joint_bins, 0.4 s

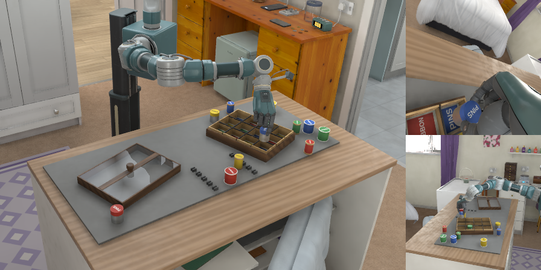R joints 103 36 -99 76 -116 95 -85, 673 -222 1060, 0 0 -100, 54 -84 0, 19, tips 16 23 124, 16 70 125, 7 45 62, -10 43 56, -22 42 51. Torso joints 678. Base. Camera 1087 -1645 1913, -36 78 -52, 90 44 4

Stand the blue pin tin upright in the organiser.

127 129 127 128 127 126 128 12 128 128 128 128 128 128 128 128 128 128 128 128 128 128 128 128 128 128 128
